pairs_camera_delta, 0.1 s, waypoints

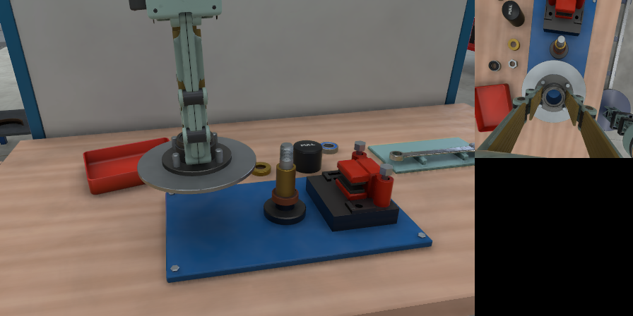R -58 -31 546, 4 89 45, 16 44 -88, 56. Camera 372, -3 -90 -44

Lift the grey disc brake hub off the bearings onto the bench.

position x=-7 y=+44 z=+19 rotation rx=-0.4 ry=-0.8 rz=+0.2 grip=-9
